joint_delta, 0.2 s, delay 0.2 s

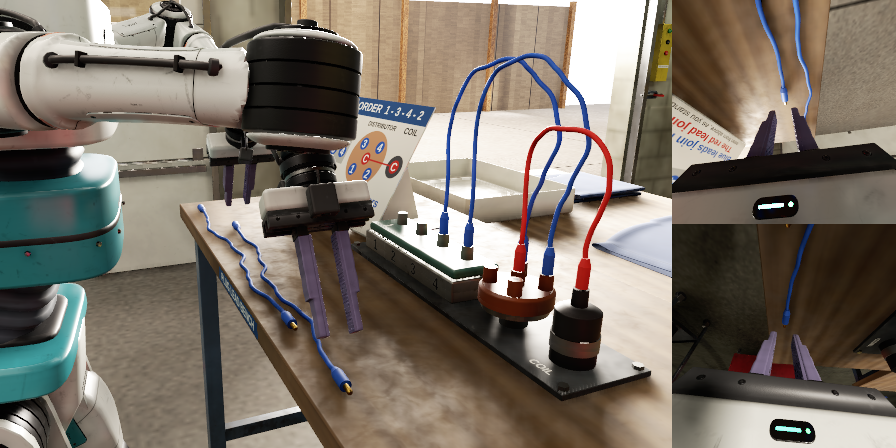R joints 90 40 -102 120 -103 112 -11, 377 -276 75, 3 -54 -84, 100 2 3, 28. L joints 114 51 -131 126 -101 95 -15, 353 368 73, -1 54 -84, -100 -5 -2, 28. Torso joints 377. Base. Camera 190 -866 380, 28 92 -28, 96 -30 0

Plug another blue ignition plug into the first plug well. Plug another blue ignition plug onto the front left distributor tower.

R509475475497511505510500 L503513478504479513480500 B500500500
